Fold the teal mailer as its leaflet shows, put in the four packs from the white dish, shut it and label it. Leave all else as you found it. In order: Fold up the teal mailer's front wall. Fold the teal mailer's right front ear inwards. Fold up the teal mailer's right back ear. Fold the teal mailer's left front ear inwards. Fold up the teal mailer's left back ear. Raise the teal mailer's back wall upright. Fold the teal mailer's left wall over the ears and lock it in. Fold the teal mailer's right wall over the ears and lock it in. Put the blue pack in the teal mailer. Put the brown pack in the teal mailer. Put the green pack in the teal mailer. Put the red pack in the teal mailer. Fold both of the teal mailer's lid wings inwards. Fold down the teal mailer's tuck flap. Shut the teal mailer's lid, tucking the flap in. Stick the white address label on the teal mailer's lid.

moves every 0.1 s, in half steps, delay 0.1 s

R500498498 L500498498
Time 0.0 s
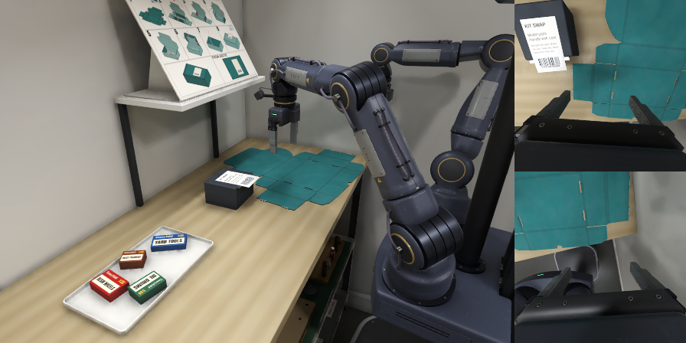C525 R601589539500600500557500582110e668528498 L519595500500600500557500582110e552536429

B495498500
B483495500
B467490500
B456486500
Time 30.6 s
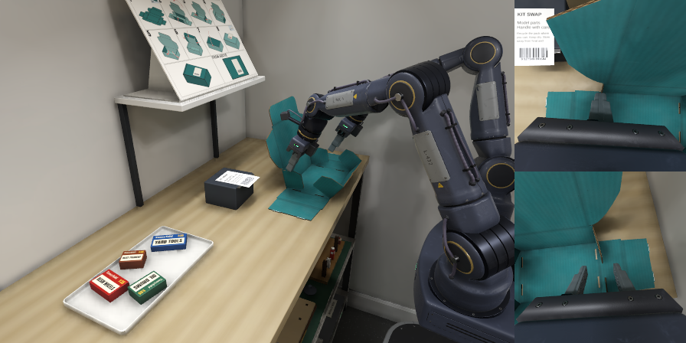C525 R568613543461589523552500586048e658529504 L524614499465591521552500585000e579535421

R502502498500500502500
R504516498504500508500 L508518496
R508532496509498514500 L512520491
R510542493511496517500 L516520491
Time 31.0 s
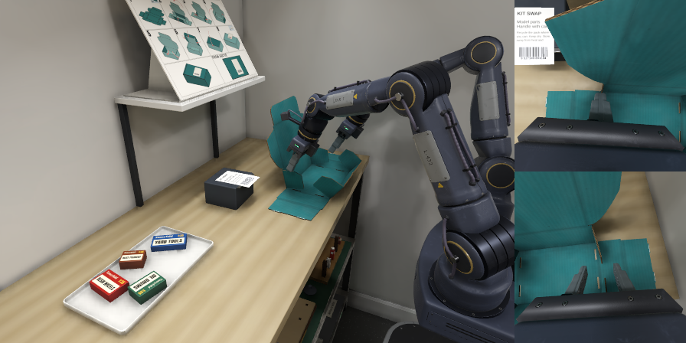C525 R568616543457586526551500586048e659529504 L525614499465591521552500585000e579535421

R512542493511496517500 L514520491
R512546491507498512500
R509546489
R504536492
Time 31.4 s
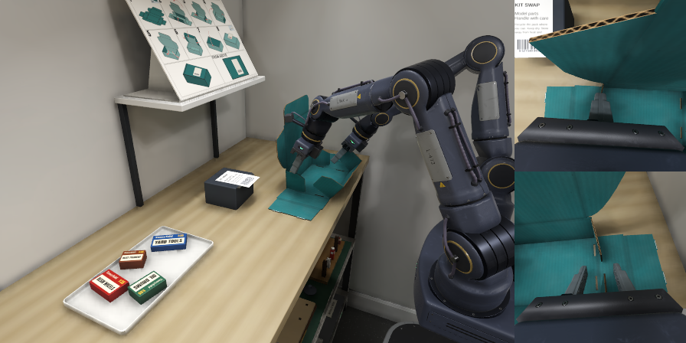C525 R571626541449581529550500587048e657529503 L527615498466592521552500585000e580534420

R496522496
R486510501
R478502505
R472502508
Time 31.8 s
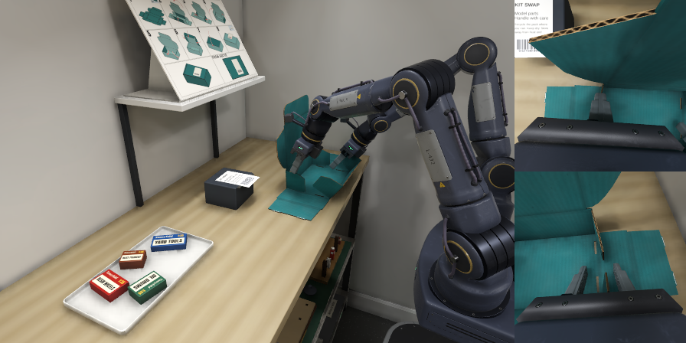C525 R568628541449581529550500587048e653530503 L527615498466592521552500585000e580534420

R471504512
R469508512
R473508512
R482506505
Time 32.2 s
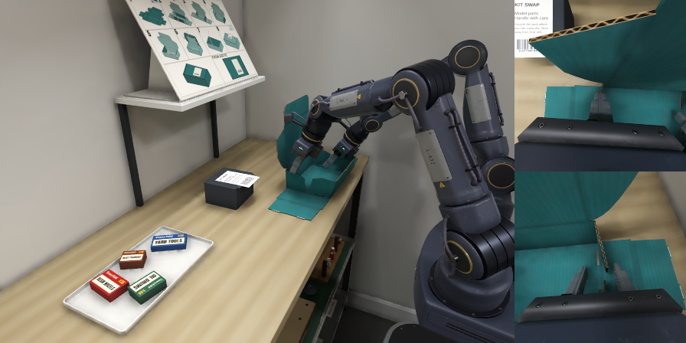C525 R562629544450581529550500587048e648532505 L527615498466592521552500585000e580534420

hold
hold
R500500500500500502460
R500500500500500502460
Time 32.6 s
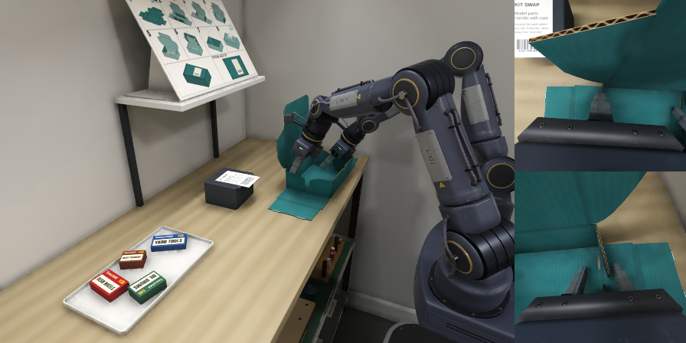C525 R561630544449581529550500587048e647532506 L527615498466592521552500585000e580534420

R502500500500500502460
hold
R502500500502500500460
R500500500502500500470
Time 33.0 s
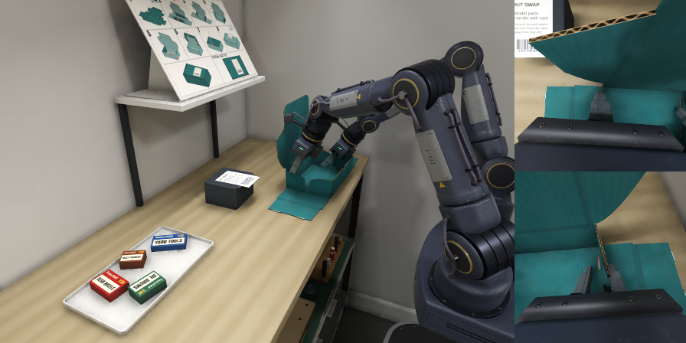C525 R561630544449581529550500587015e647532506 L527615498466592521552500585000e580534420

hold
R502502500
L500510496500500498519
R502506498 L497492484498498496500
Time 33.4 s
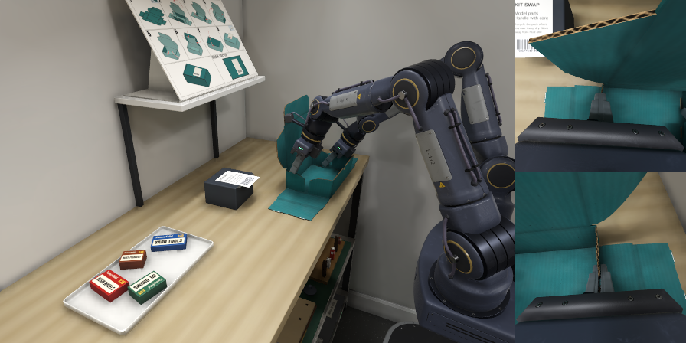C525 R561629544449581529549500587002e647532506 L527615498466592521552500585000e580534420

R502508498 L494476464496498494530
L488476435493498488500
L485492407491498482540
L482506393489498481533
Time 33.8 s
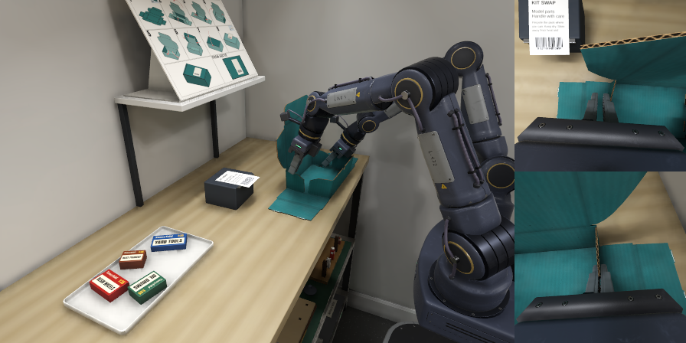C525 R561629544449581529549500587002e648532506 L524612485473595516551500586024e578532412

L484510395489498481524
L480518395487498479500
L474530401487498477500
R502510500 L469544410487500477500
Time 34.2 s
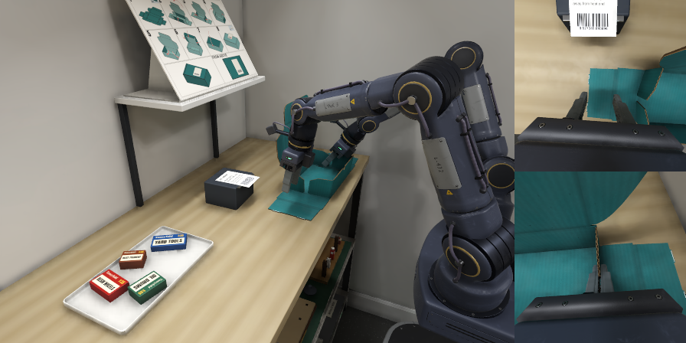C525 R561629544449581529549500587002e648532506 L520616464488599507550500587048e574532403

L467552420487500479500
L477556445489500485500
L488552469493500490500
L497532488
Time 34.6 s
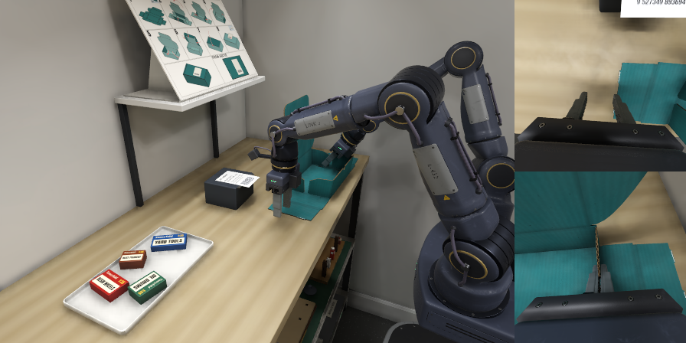C525 R561629544449581529549500587002e648532506 L515627452500600500550500587048e567536403

L500512496
hold
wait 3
L502498502
hold
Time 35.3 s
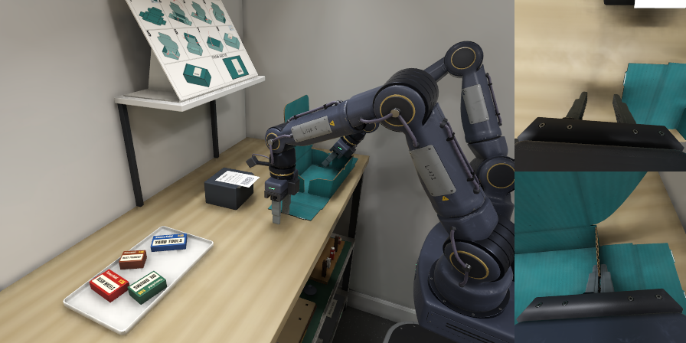C525 R561629544449581529549500587002e648532506 L515629451500600500550500587048e566536403

hold
L502498500
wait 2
L504510500
L504522500
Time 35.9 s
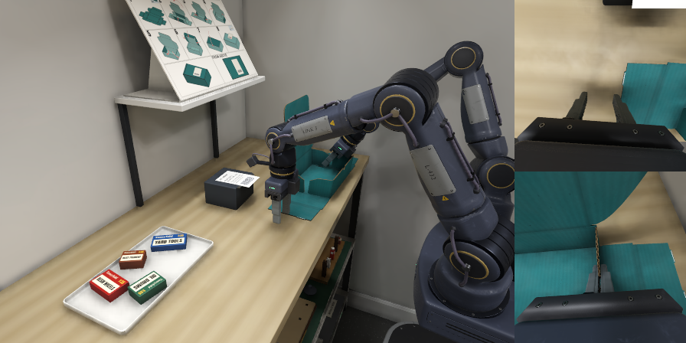C525 R561629544449581529549500587002e648532506 L515629452500600500550500587048e566536404

L504524502
L504518502
L506510506
L507506510
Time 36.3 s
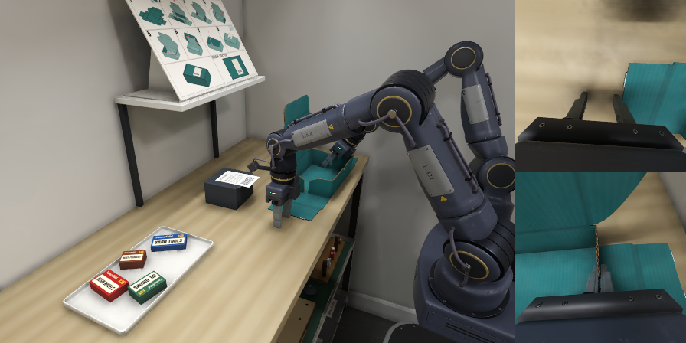C525 R561629544449581529549500587002e647532506 L515633452500600500550500587048e566537405

L509504514
L511504515
L509496512
L506488508
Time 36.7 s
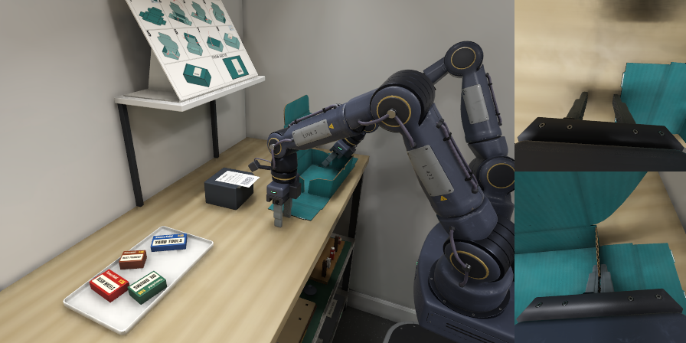C525 R561629544449581529549500587002e647532506 L516633454500600500550500587047e566537405

L504478506
L506470508
L509466514
L511464517502500500500
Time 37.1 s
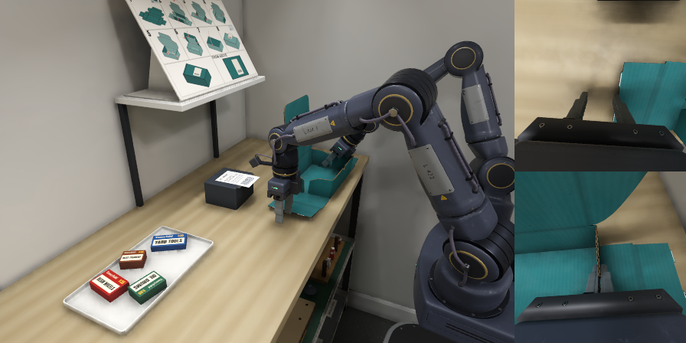C525 R561629544449581529550500587002e648532506 L517629454500600499550501587047e567536405

L515464525506500498500
L520464531510500495500
L524470539
L529474546506500496500
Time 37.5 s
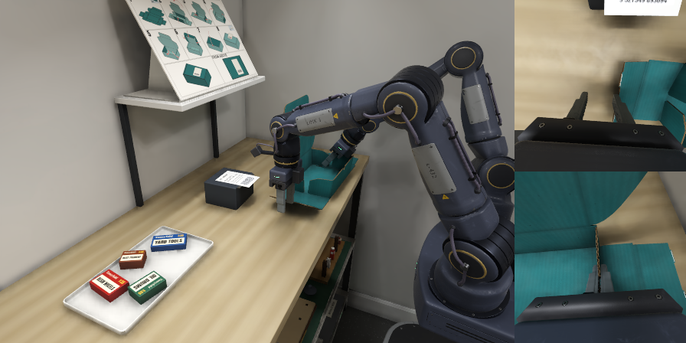C525 R561629544449581529550500587002e647532506 L519621458501600502549497587046e569535404

L531484552506500496500
L531492552506500498500
L527498547
L524508541
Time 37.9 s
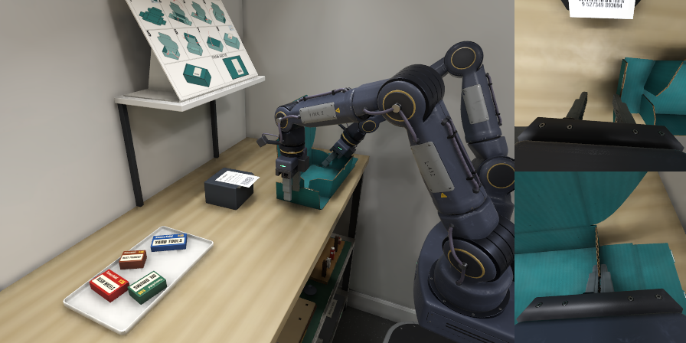C525 R561629544449581529550500587002e647532506 L524618468503600506549493587047e570535408

L513528519
L502546498498500502500
L491552482496500502500
L489550479494500502500
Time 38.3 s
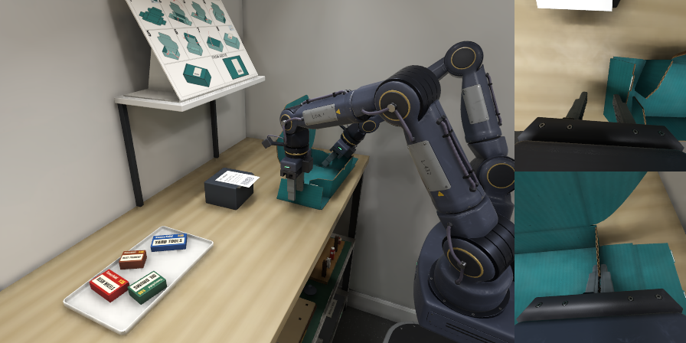C525 R561629544449581529550500587002e647532506 L526625471502600505549494587047e569537411

L491544482494500502500
L498536492496500502500
L504524504498500502500
L509508510
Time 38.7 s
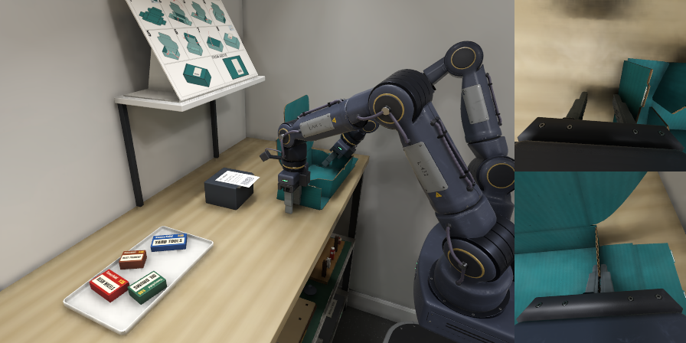C525 R561629544449581529550500587002e647532506 L524633468501600502549498587047e567538412

L509500510
L507496510
L506486508506502498500
L509474510512502493500
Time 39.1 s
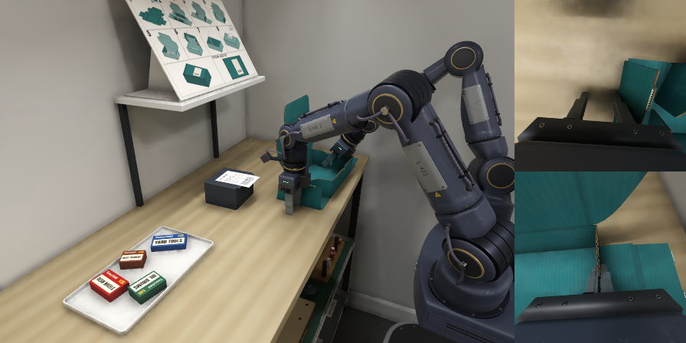C525 R561629544449581529550500587002e648532506 L525633468501600501549499587046e567538412

L511464513519500489500
L513462519525500487500
L518464527527500486500
L520464535527500486500
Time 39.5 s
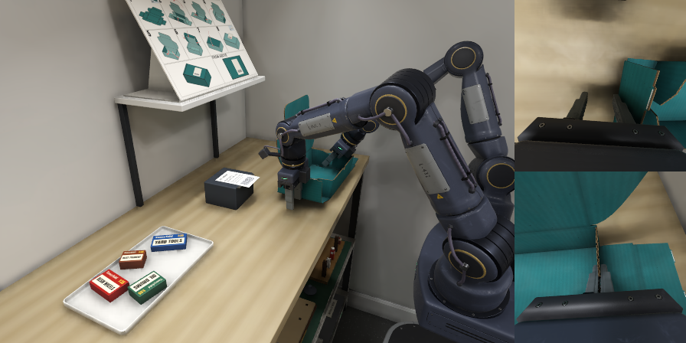C525 R561629544449581529550500587002e648532506 L526626470508599514549484586046e566537406

L524454541529500488500
L526448543532498492500
L529446550532494498500
L529452558528492506500
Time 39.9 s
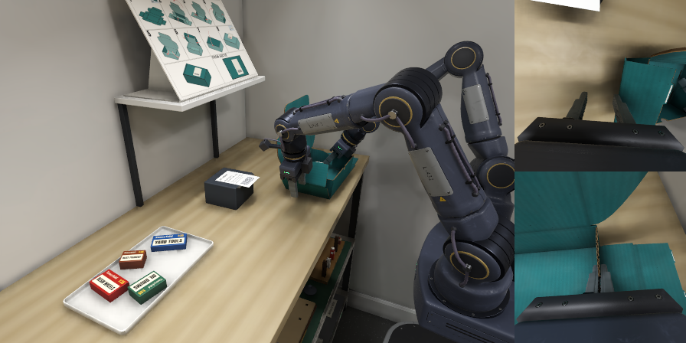C525 R561629544449581529550500587002e648532506 L530617478514593534546463581047e568535400

L534470570527490512500
L536488574523488517500
L525510559517486521500
L515524543509486523500
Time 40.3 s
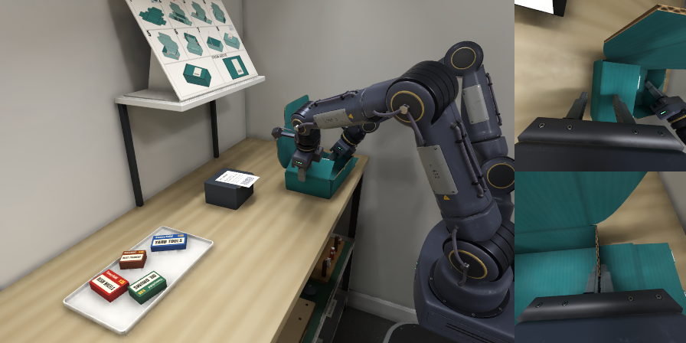C525 R561629544449581529550500587002e647532506 L537612492503586550544454577047e573532400

L505530526501490526500
L499528516494492526500
L494526508488492529500
L492524504484492531500
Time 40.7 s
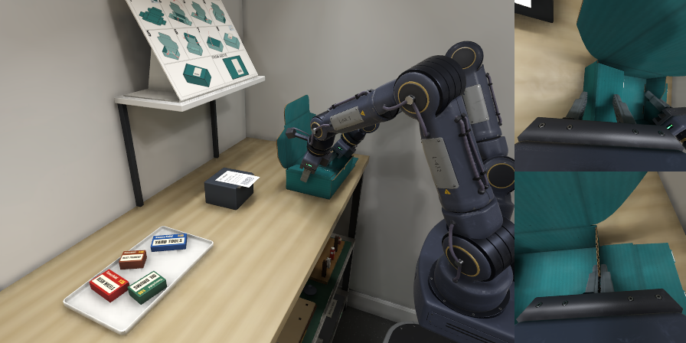C525 R561629544449581529550500587002e647532506 L537618497483585550546462580048e579531408

L490522501482494531500
L490520499480496531500
L490520497478498531500
L488522493476498527460
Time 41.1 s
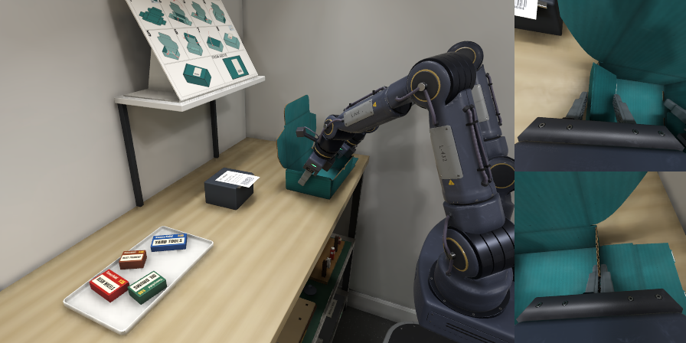C525 R561629544449581529550500587002e647532506 L536622498463585538549483585048e591530420

L485522489481498519500
L485524487489498511500
L491522488
L495520490
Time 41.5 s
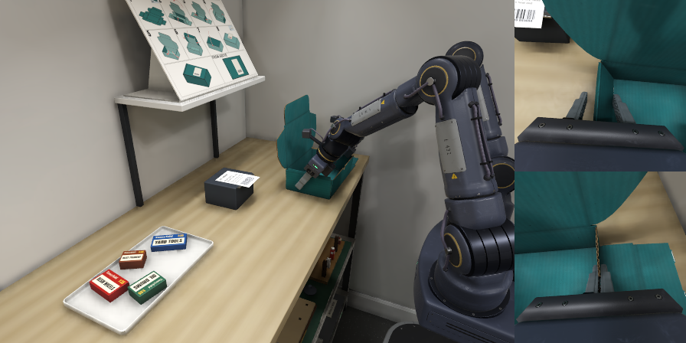C525 R561630544449581529550500587002e647532505 L533627497453583528550499587034e596532427

L496514492
L498508496498500500500
L500506500
hold
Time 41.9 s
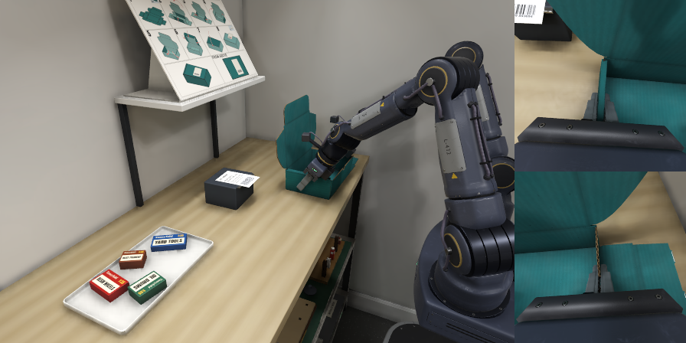C525 R561630544449581529550500587002e647532506 L533628496452583528550500587009e596533427

L500506500500500500497
hold
hold
hold
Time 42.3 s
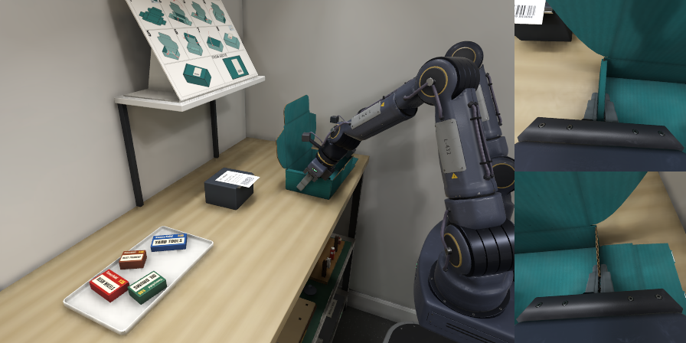C525 R561630544449581529550500587002e647532506 L533628496452583527550500587009e596533427

L502510502502500502500
L502514502
L502518502502500504500
L502524500504500504504
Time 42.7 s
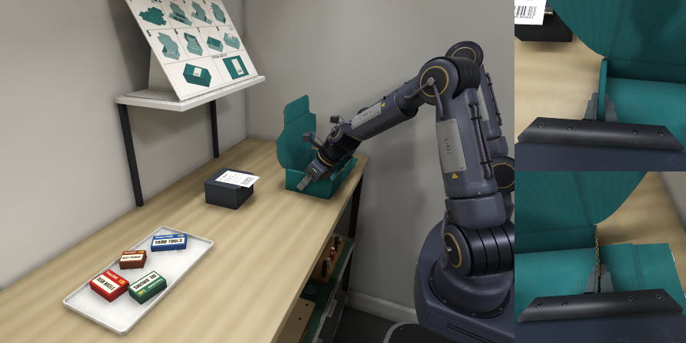C525 R561630544449581529550500587002e647532506 L533628496451583528550500587009e597533428

L502528500504500504500
L502532500
L502536500
L502538500500500502503
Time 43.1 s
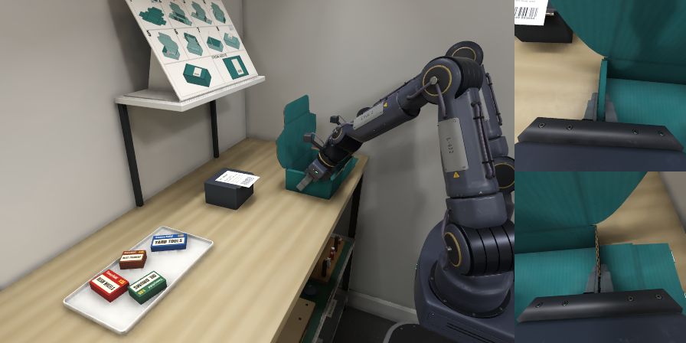C525 R561630544449581529549500587002e647532506 L533629496450582529549500587013e597533429

L500530500502500504497
L500530500
hold
hold
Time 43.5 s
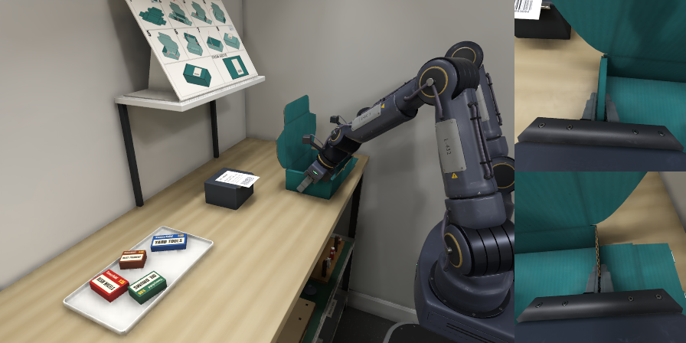C525 R561630544449581529550500587002e647532506 L533630496452583529550499587013e596533428

hold
hold
hold
L498518500500498506494
L498506500
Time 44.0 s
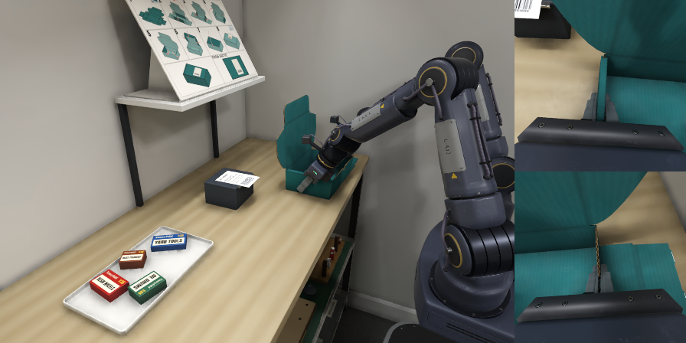C525 R561630544449581529550500587002e647532506 L533630495452583528550499587010e596533428

L498500502500500504500
L498494502502500502500
hold
L500494502
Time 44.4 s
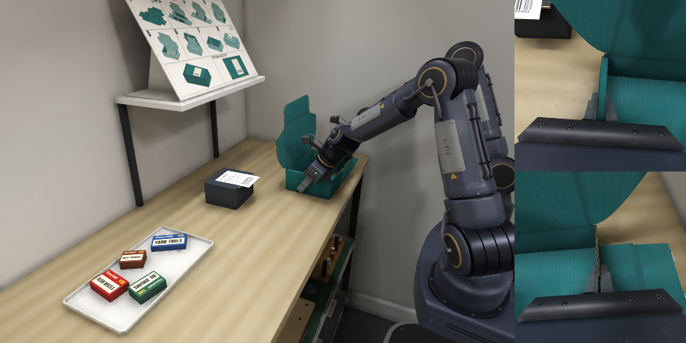C525 R561630544449581529550500587002e648532506 L533630495452583527550500587009e596533428

L500498502
L500502502504500504500
L500508502504498506500
L500510502504498508510
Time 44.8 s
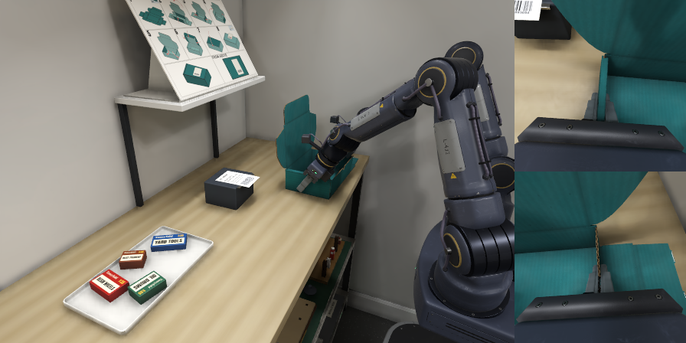C525 R561630544449581529550500587002e647532505 L533630495452583528550500587009e596533428

L500516502
L500520502
L500528502
L500534500505498510500
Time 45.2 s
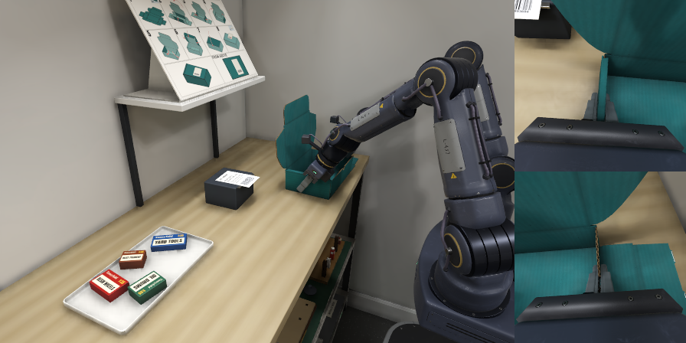C525 R561630544449581529550500587002e647532506 L533630496452583528550499587019e596533428

L500536498502498508491
L500538498
hold
hold
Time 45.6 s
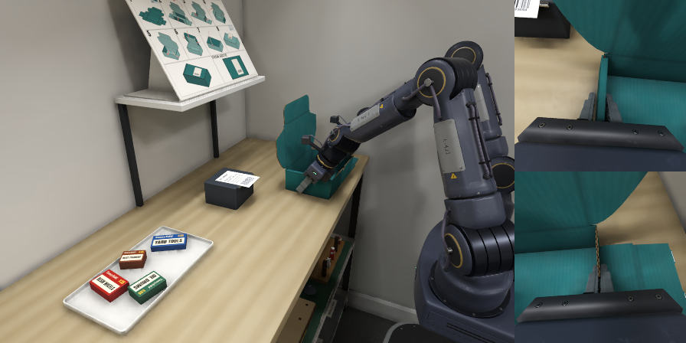C525 R561630544449581529550500587002e647532506 L533630496453583529550498587019e595533428

hold
hold
hold
R500500500500500500500
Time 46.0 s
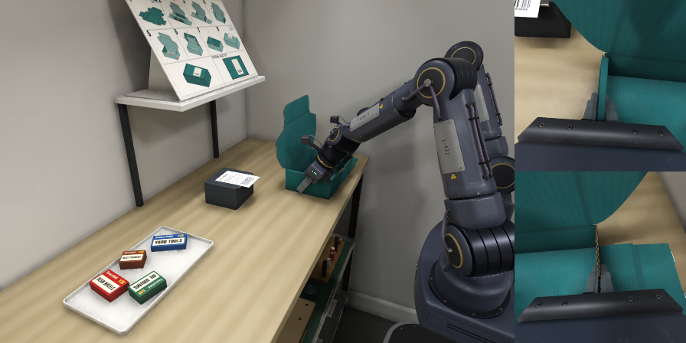C525 R561630544449581529550500587002e647532506 L533630496453584528550499587010e595533428

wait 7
R500500500500500500540 L500512500505500510503
R502496498500500500540 L500494500
R519476489500500500540 L500490502
R539452480500500500540 L500492500505500510497
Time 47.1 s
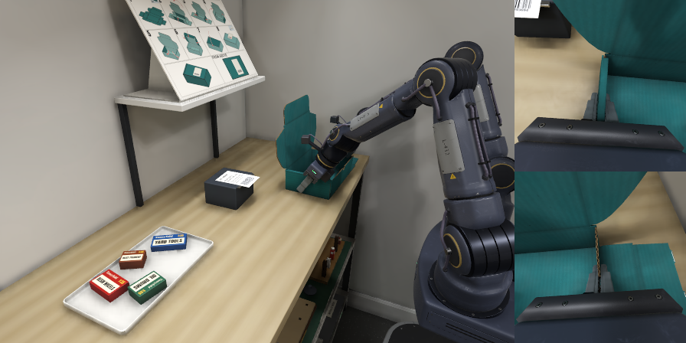C525 R561629544449581529550500587012e650531505 L533629496452583528550499587010e597533428

R549430477500498498529
R547426485496498492500 L500500498502500504495
R531446510491498480500
R514470537484496469500 L498500496
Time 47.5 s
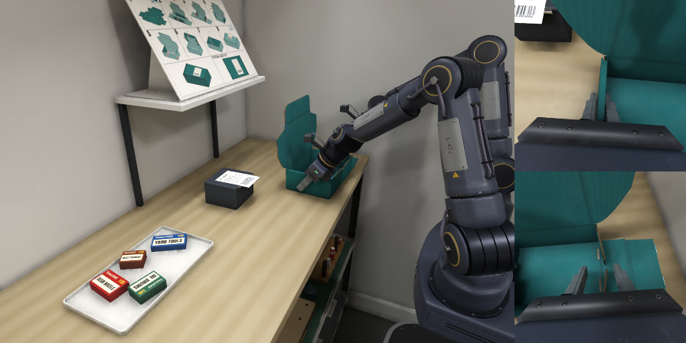C525 R571615541452583527549500587048e664528503 L533629496450581529550500587010e599533428

R501492552480494463500 L491502480500498502497
R499500554480494465500 L482500463500496502500
R505514556482496465500 L477500451
R511526559482498465500 L477500449500496500505
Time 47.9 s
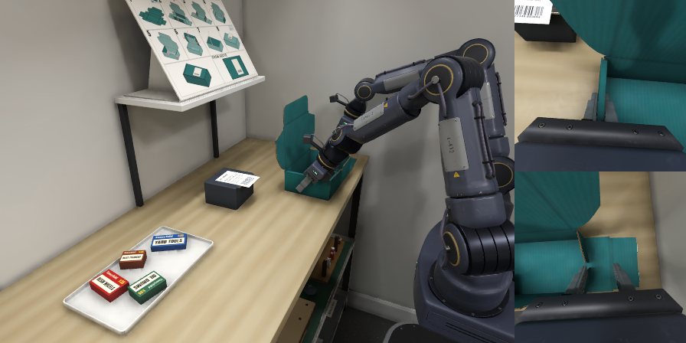C525 R571614552473595514546500589048e651534511 L531629491449581528548500588009e598532426

R518542563482498465500 L477502449500496500500
R522554561484498469500 L477502451500496500500
R519560545489500477500 L479502451500496500500
R511554523495502486500 L481502457500496500500
